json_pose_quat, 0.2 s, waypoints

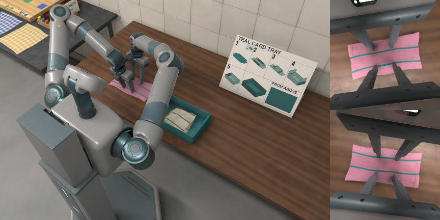R 533 215 15, -19 -1 -98, -5 100 0, 54. L 454 212 16, 19 1 -98, 5 -100 0, 54. Base. Camera -333 -737 1257, 48 42 -77, 62 -78 -4
{"right": {"position": [0.533, 0.215, 0.015], "rotation": [0.094, 0.024, -0.995, 0.002], "gripper": 0.054}, "left": {"position": [0.454, 0.212, 0.016], "rotation": [0.001, -0.995, -0.025, -0.096], "gripper": 0.054}, "base": [0.000, 0.000, 0.000]}

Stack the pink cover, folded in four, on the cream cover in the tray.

{"right": {"position": [0.532, 0.215, 0.013], "rotation": [0.095, 0.024, -0.995, 0.002]}, "left": {"position": [0.454, 0.212, 0.013], "rotation": [0.000, -0.995, -0.026, -0.094]}}
